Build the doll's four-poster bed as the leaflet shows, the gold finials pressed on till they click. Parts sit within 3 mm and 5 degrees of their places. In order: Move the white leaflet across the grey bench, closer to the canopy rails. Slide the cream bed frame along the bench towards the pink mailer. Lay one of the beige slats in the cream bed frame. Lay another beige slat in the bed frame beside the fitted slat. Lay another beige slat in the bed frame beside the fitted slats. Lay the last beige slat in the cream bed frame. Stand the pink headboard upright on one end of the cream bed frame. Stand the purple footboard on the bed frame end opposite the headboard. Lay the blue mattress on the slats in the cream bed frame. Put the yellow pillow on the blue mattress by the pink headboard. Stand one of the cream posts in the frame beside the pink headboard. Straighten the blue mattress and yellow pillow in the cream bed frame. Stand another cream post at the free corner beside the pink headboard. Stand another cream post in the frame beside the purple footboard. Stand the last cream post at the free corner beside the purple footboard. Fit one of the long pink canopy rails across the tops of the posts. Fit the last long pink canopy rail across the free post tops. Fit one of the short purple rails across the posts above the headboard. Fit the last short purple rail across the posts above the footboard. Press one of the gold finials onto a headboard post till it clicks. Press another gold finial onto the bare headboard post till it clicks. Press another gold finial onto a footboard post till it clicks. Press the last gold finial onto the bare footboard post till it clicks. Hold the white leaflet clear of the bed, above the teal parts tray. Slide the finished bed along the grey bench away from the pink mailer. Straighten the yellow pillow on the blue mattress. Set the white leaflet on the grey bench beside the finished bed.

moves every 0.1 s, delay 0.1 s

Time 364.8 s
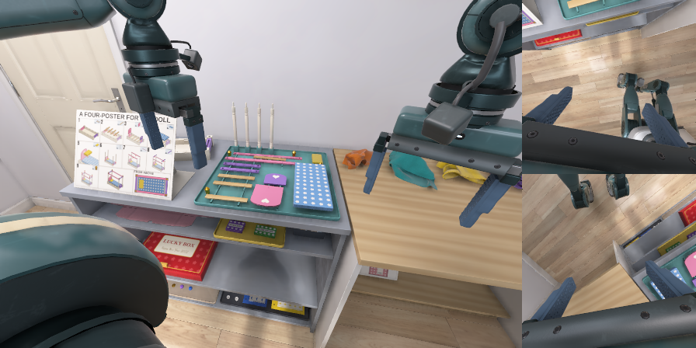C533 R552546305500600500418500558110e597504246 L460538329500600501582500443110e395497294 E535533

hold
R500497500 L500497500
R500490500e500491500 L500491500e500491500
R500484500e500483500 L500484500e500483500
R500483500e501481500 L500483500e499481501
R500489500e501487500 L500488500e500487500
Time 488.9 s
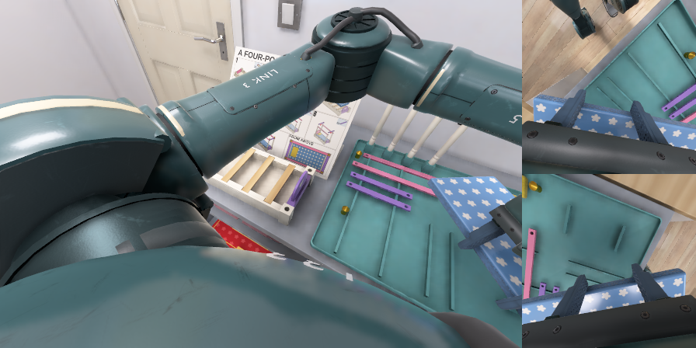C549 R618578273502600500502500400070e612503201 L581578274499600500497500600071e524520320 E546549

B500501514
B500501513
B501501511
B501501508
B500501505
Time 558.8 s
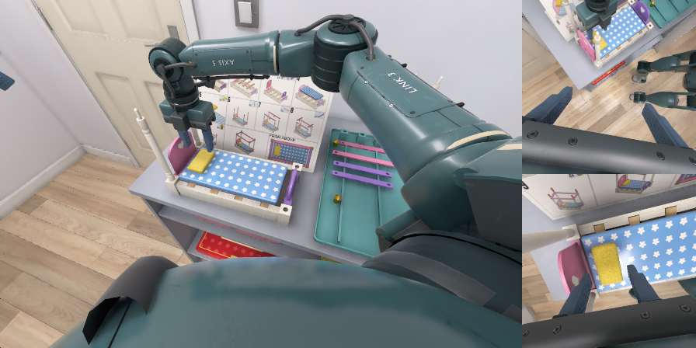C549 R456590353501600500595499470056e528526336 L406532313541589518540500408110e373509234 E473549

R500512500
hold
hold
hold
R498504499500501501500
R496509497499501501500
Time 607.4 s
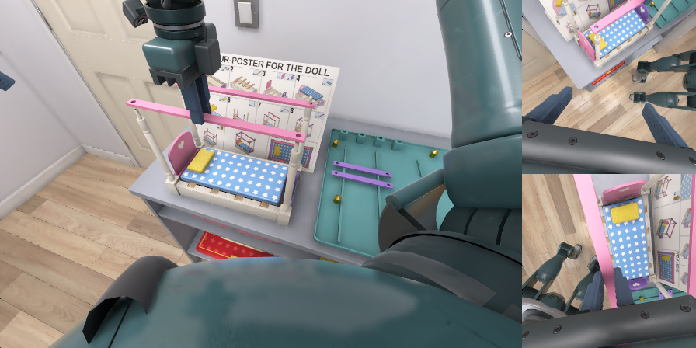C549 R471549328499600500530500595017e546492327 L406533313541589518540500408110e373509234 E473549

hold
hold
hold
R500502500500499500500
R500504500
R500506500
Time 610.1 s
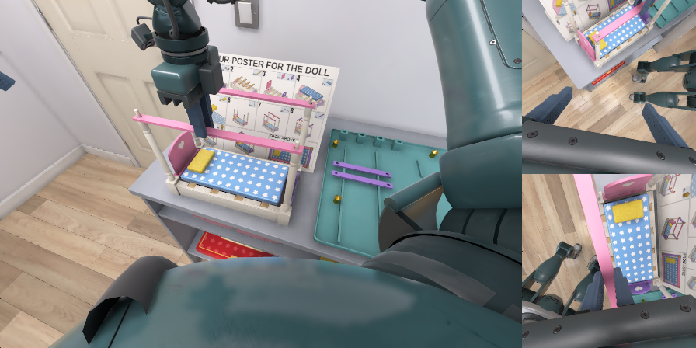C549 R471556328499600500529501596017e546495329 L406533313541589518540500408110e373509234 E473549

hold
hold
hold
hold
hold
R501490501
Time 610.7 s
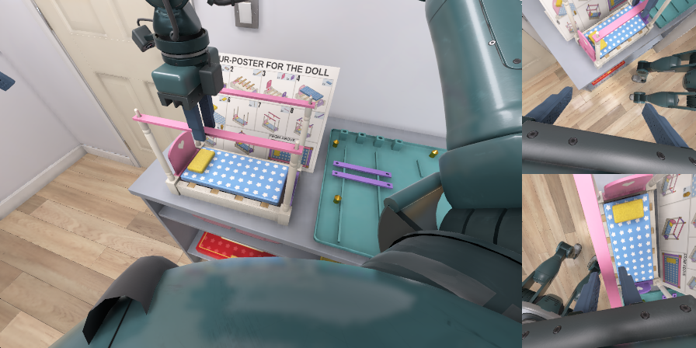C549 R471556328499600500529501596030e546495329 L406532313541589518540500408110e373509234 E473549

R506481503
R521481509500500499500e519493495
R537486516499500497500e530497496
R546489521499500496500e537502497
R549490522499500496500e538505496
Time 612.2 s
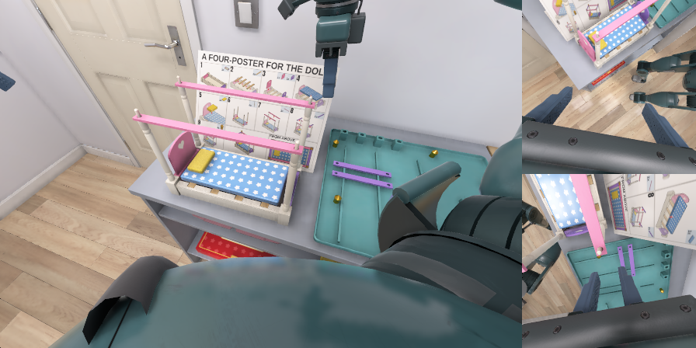C549 R537550350517598494530500595030e594509317 L406533313541589518540500408110e373509234 E473549

R547530498499500495500
R544534497499500495500
R539538497499500496500
R536542497499500496500
R531545497499500497500
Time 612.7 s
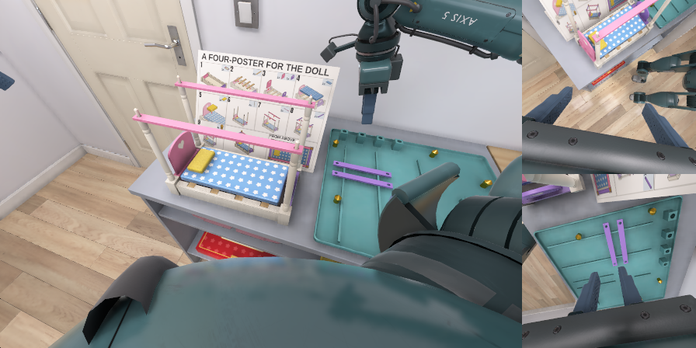C549 R561568349524597492530500595030e607524307 L406532313541589518540500408110e373509234 E473549

R526548497499500497500
R520551498
R514552499500500498500
R509551499
R504547500
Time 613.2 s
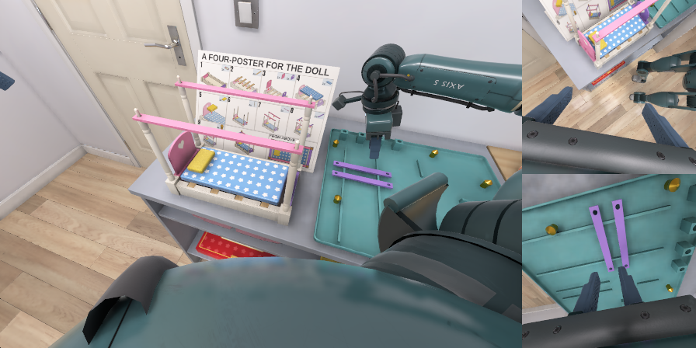C549 R572594348528595491530500595030e611531304 L406532313541589518540500408110e373509234 E473549

R502536500
R500523500
R499512500
hold
R500500500
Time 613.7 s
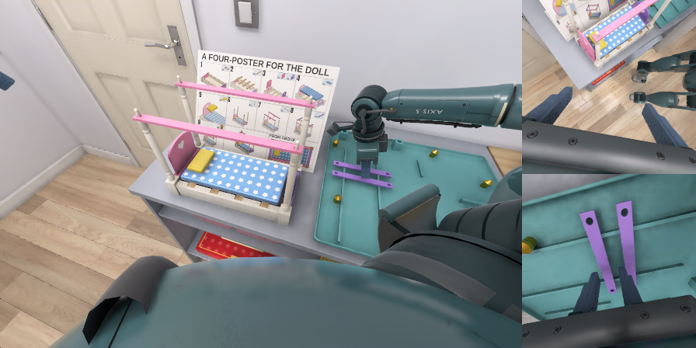C549 R572608348528595491530500595030e609531306 L406532313541589518540500408110e373509234 E473549

hold
R500500500
R499506498
R499512496
R499514496
R499513497
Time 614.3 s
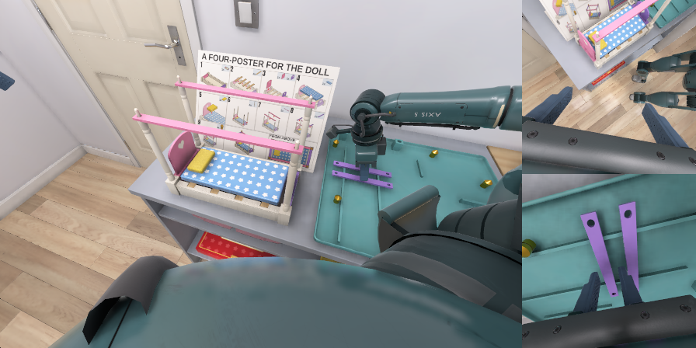C549 R572612347528595491530500595030e609531306 L406532313541589518540500408110e373509234 E473549

R500511499e499504502
R500509500e500505500 Le500502501
R500506500
R500502499500501500500
R500500500
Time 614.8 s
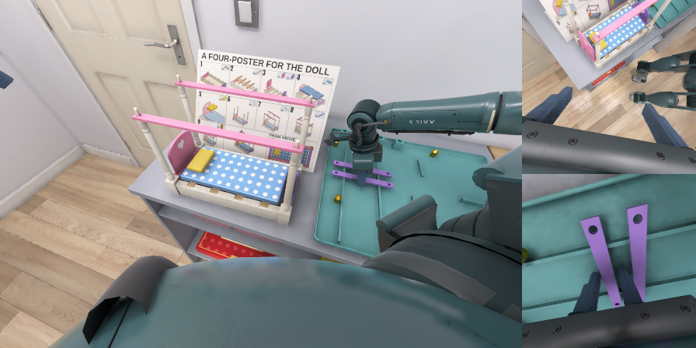C549 R572616347528595491530500595030e608532307 L406532313541589518540500408110e373509234 E473549

R500500500500500500470
hold
hold
hold
hold
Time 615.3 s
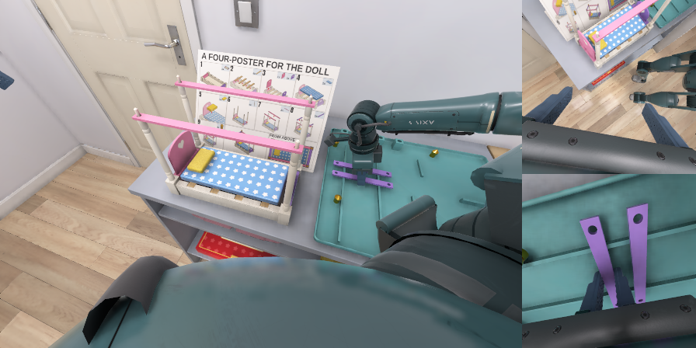C549 R572616347528595491531500595017e608532307 L406532313541589518540500408110e373509234 E473549

hold
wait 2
R500489500
R500477500
R500463500
R499452500
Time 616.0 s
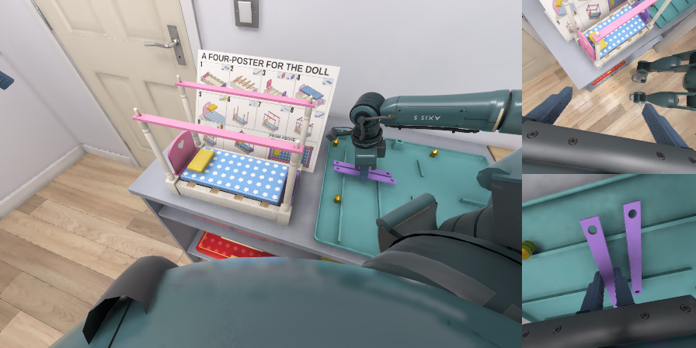C549 R572610347528596491531500595017e609532306 L406532313541589518540500408110e373509234 E473549

R499445500
R499444500
R498444500500500500500
R496446500500499500500
R495461500499498500500
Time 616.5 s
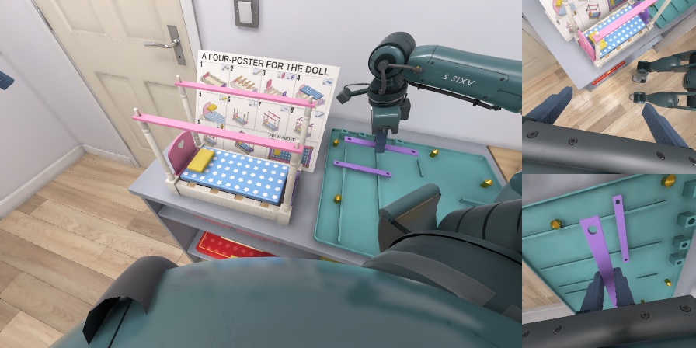C549 R571578347528596492530499595017e612531302 L406532313541589518540500408110e373509234 E473549

R495478500
R495486501500499500500
R495487501500498500500
R495487501e497491505 Le500500500
R495486501500499499500e496488504
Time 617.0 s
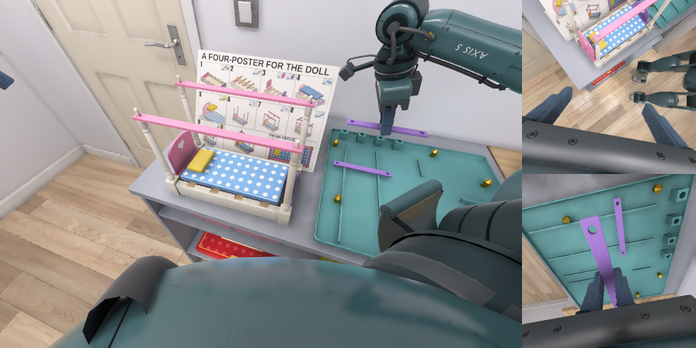C549 R569569347528596492527500596017e610529304 L406532313541589518540500408110e373509234 E473549

R496485501500499500500e497487502
R494484500500498500500e497486502
R484473502500494500500e490475508
R472462503500490500500e482465514
R461459503500487500500e475459517
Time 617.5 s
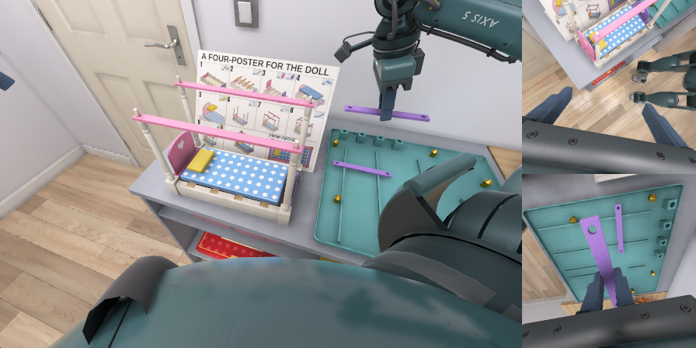C549 R561556348529596495518499598017e605516308 L406532313541589518540500408110e373510234 E473549

R455466504500484500500e470459517
R450475505500482500500e465461517
R447482505500481500500
R445487505500481500500
R443490505500480501500
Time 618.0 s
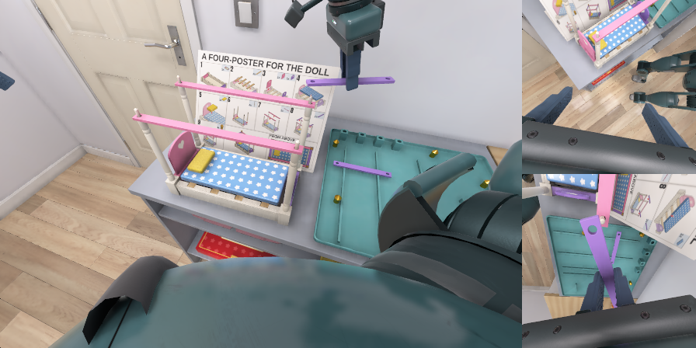C549 R535543350530595505486500599017e586497317 L406532313541589518540500408110e373510234 E473549

R443492505500480501500
R444494505500480501500e456483511
R444496505500480501500
R444497505500480500500
R444499505500481500500
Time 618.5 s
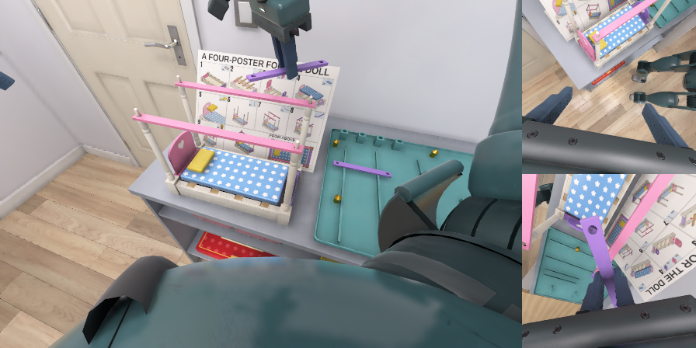C549 R508539352527595514454500589017e567490323 L406532313541589518540500408110e373510234 E473549

R444501505500481501500
R444502505500480501500
R444503505501480501500e454500501
R444505505501480500500
R444506505500480500500
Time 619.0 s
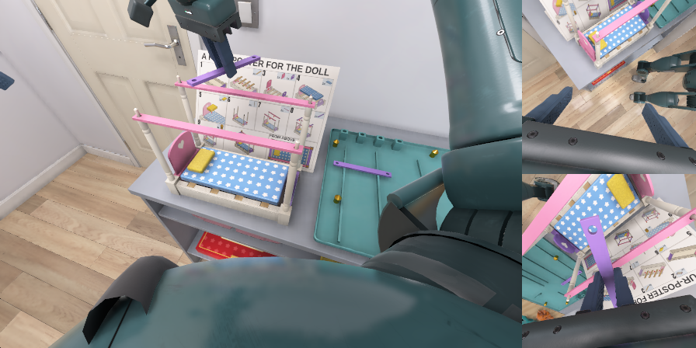C549 R475540355519595523423500564017e537490325 L406532313541589518540500408110e373510234 E473549

R444506505500480500500
R444506505501481501500
R447508505501482501500
R453510505500483501500
R470514504500489500500
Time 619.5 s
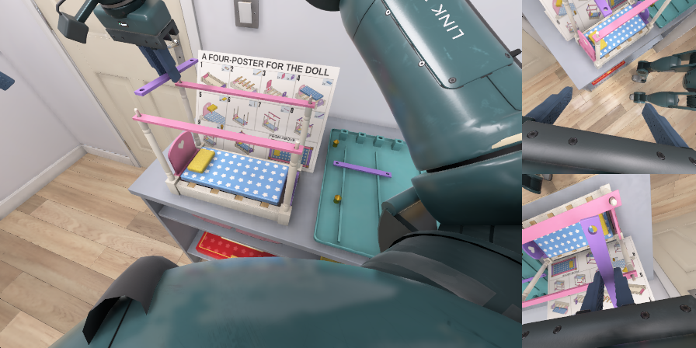C549 R446544357510596527406500535017e512498322 L406532313541589518540500408110e373510234 E473549

R487516503501495500500
R498511502
hold
hold
hold
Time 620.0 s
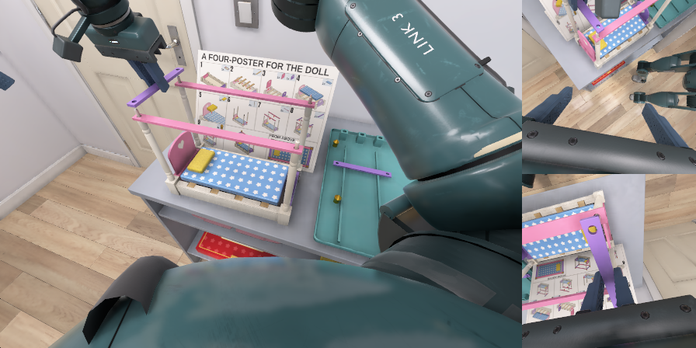C549 R443549357509595529405500530017e510500322 L406532313541589518540500408110e373510234 E473549

R498503501500500501500
R496506501
R497505501499500501500
R499501500
hold
hold
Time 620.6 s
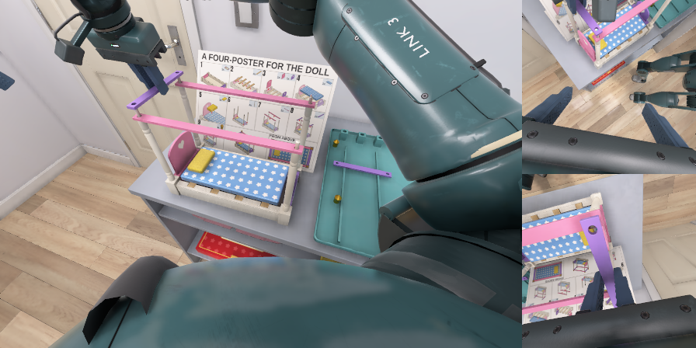C549 R442551358508596528405499530017e509501322 L406532313541589518540500408110e373510234 E473549

R500502499
R500504499
R500506499
R500506500
hold
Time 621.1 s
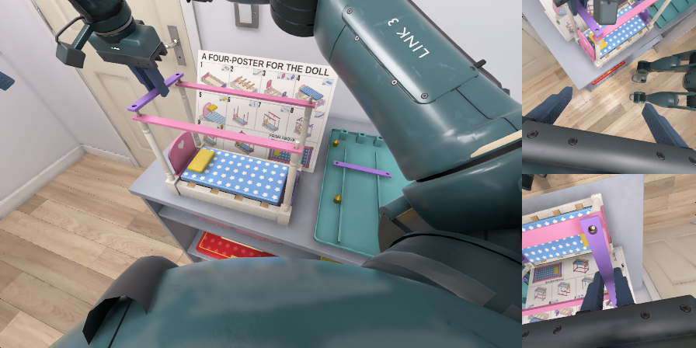C549 R442552357508596528405499530017e510502323 L406532313541589518540500408110e373510234 E473549

hold
hold
R500506500
R501511501
R501509501
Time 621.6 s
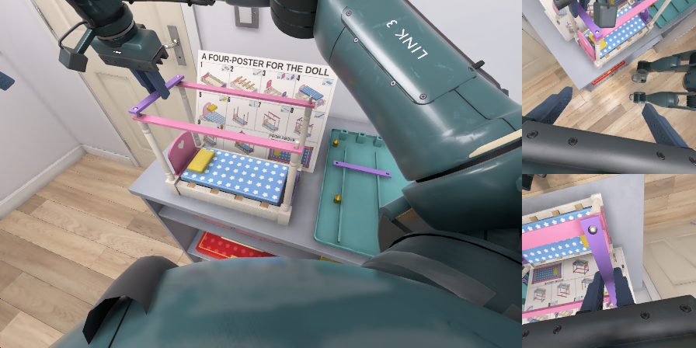C549 R442554357508596528405499530017e510503323 L406532313541589518540500408110e373510234 E473549

hold
hold
hold
R500502500500500500513
hold
hold
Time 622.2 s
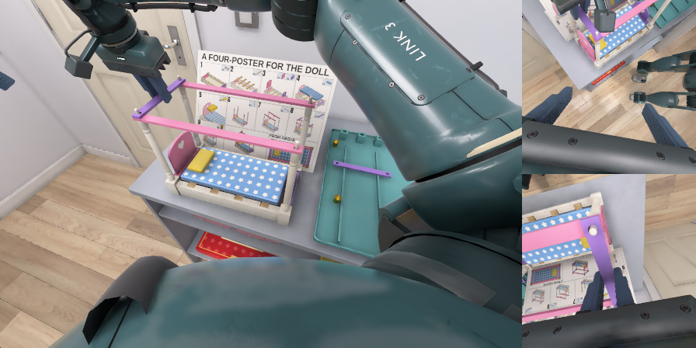C549 R442556358508595529405499530024e510503324 L406532313541589518540500408110e373510234 E473549

hold
hold
hold
R502490501
R507482502499502501500
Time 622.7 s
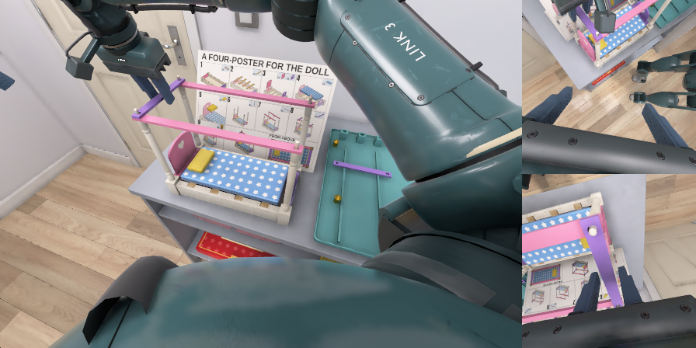C549 R442554358508596529405499530030e510502323 L406532313541589518540500408110e373510234 E473549

R523483504498507503500
R539490508497512505500e541486512
R550494511497515506500
R553496510497516506500
R554496510496516506500
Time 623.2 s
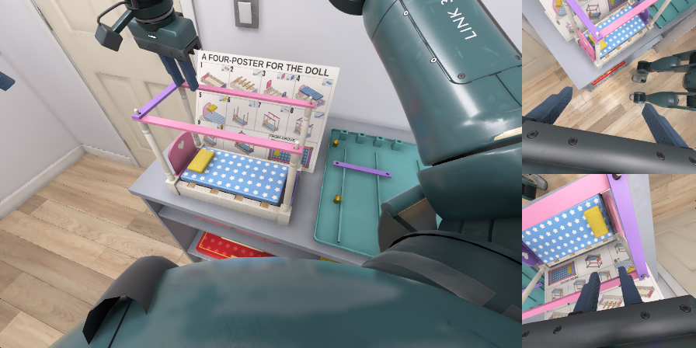C549 R462549362505597523414492550030e532497329 L406533313541589518540500408110e373510234 E473549

R554496510496516506500
R553497510496516506500
R553498509496517506500
R554500508496517506500e552505494
R554502507497516506500e552507491
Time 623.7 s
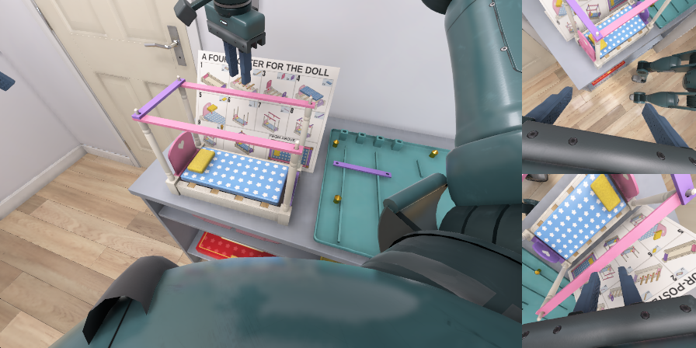C549 R488548366499599516432488572030e555498330 L406533313541589518540500408110e373510234 E473549

R554505505497516506500e551512489
R554509503496517506500e549515487
R553512502496517507500
R552514500496517507500
R552517498496517506500
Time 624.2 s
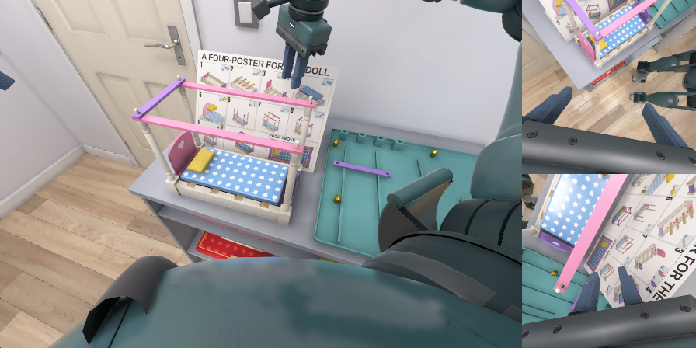C549 R519553368489599511462486591030e588508322 L406532313541589518540500408110e373510234 E473549

R551519496496517506500
R550522494496517506500
R549525492496516506500
R548527491496516506500
R546528491496516506500
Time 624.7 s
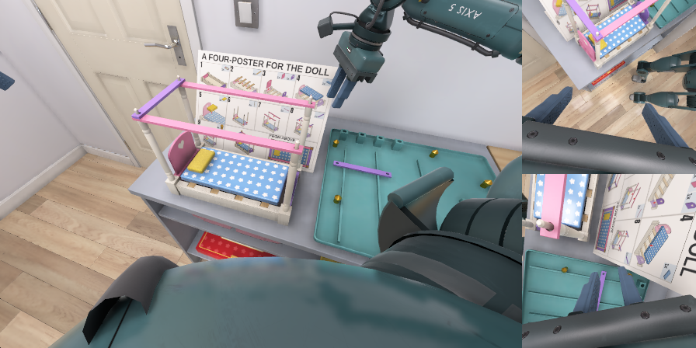C549 R546565364480598508493490599030e608525307 L406532313541589518540500408110e373510234 E473549

R545529491497516506500
R545530490497516505500
R542533490496514505500e514530468
R539538492497513505500
R531543494498511504500
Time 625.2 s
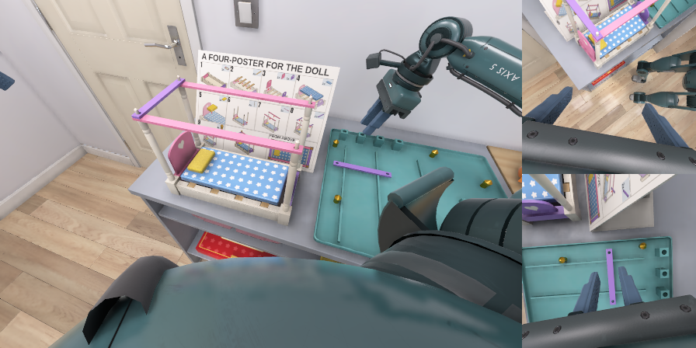C549 R568582360472595509521497598030e618541289 L406532313541589518540500408110e373510234 E473549

R525548494498509503500
R516549496499505502500
R509546498500503501500e502494496
R504536500e501489502
R502524500e500489505
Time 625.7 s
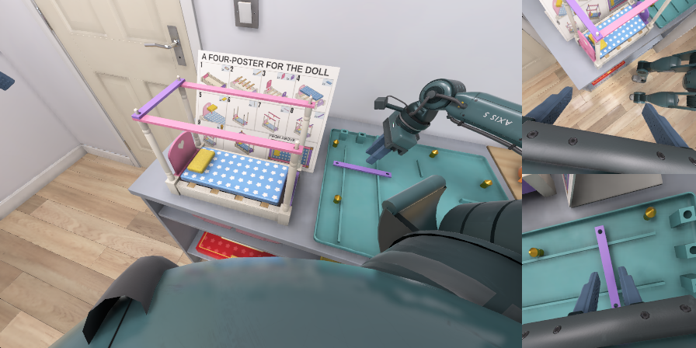C549 R576606358469595510530500595030e619542283 L406532313541589518540500408110e373510234 E473549

R500511500
R500503500
hold
hold
R497505500
R494511499e499493506
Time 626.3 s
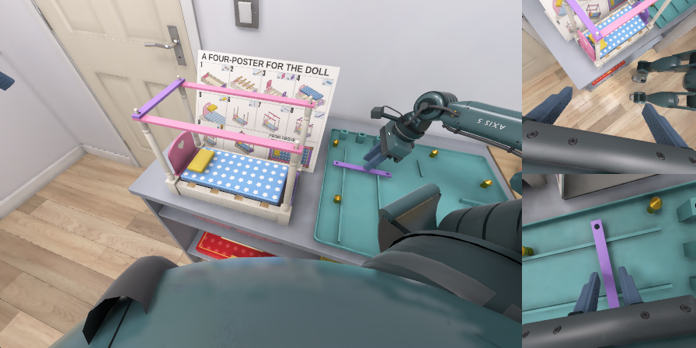C549 R576609358469595510530499595030e619540284 L406532313541589518540500408110e373510234 E473549

R495513499e498492508
R497512499e498495507
R499510499e499496504
R500509499e499496504
R500505500
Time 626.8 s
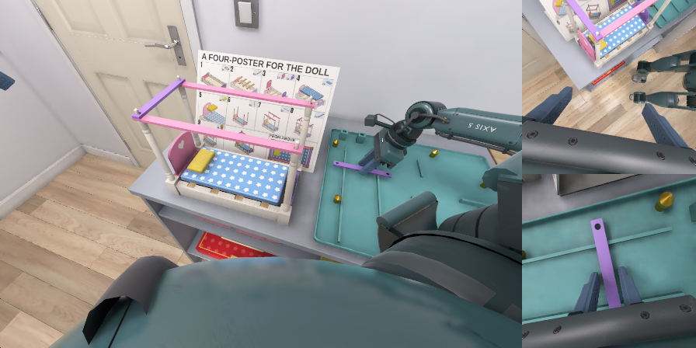C549 R574615358469595510531500595030e619537287 L406532313541589518540500408110e373510234 E473549

hold
hold
R501501501500500500470
hold
hold
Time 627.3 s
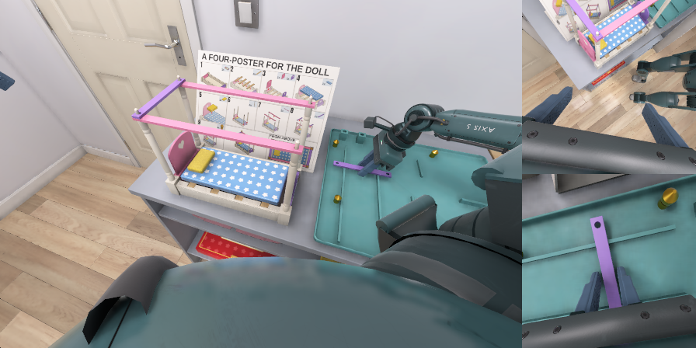C549 R575616358469595510531500595018e618537288 L406532313541589518540500408110e373510234 E473549

hold
R500501500
hold
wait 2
R499492500
R496481499500498500500
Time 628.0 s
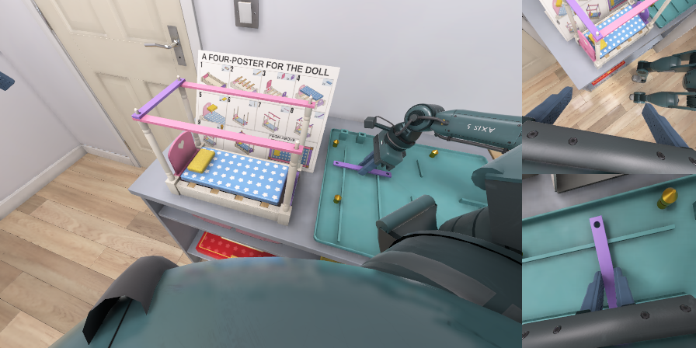C549 R574615358469595510531500595017e619537287 L406532313541589518540500408110e373510234 E473549

R489469496500492500500
R482462493499486500500
R477457491499483500500
R475453490500481500500
R475452490500481500500
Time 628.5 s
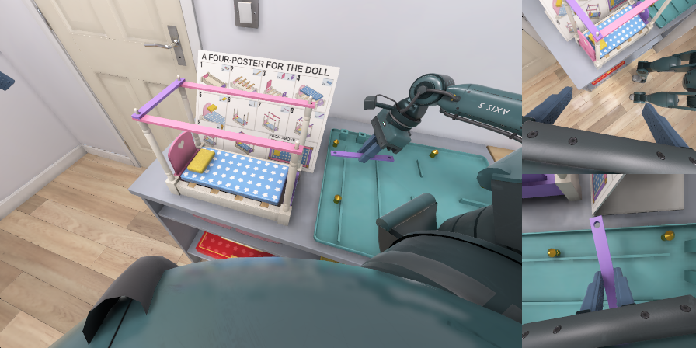C549 R567597354468595504510499599017e619537286 L406532313541589518540500408110e373510234 E473549

R475452490499481500500
R475454490499481500500
R475456490499481501500
R475460490499481501500
R475463490500481500500
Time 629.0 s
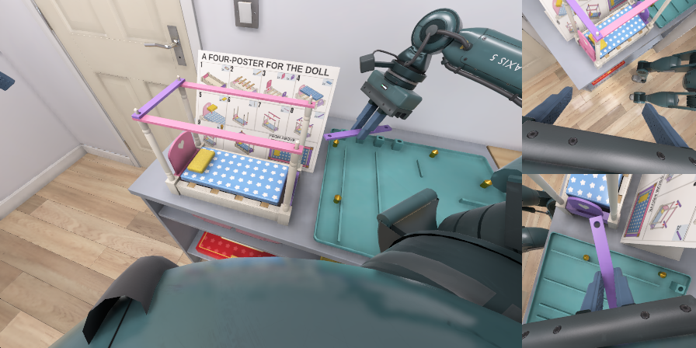C549 R552570348469595491471499596017e615533296 L406532313541589518540500408110e373510234 E473549

R476467490500481500500
R476470490499481500500
R476473490499480500500
R476476490500480500500e485485519
R476480490500481501500e485484518
